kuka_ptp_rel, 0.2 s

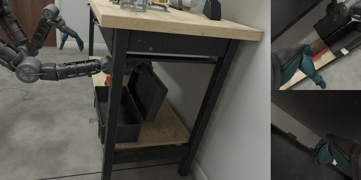R joints 43 0 1 59 3 -11 -4, 853 -236 322, 80 0 -60, 60 1 80, 16, tips 15 32 124, 21 63 125, 4 62 125, -13 64 122. L joints 22 -5 -31 126 -14 -115 23, 458 52 329, 0 0 -100, -100 0 0, 96, tips 15 12 123, 21 -106 124, 4 -106 125, -13 -107 122. Torso joints 66. Base. Camera 485 -1159 722, 29 83 -47, 96 -25 14

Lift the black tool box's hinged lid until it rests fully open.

R: PTP_REL {A1 2.60, A2 0.15, A3 -0.20, A4 -4.65, A5 0.16, A6 2.06, A7 0.05}
R: GRIP(14.5)
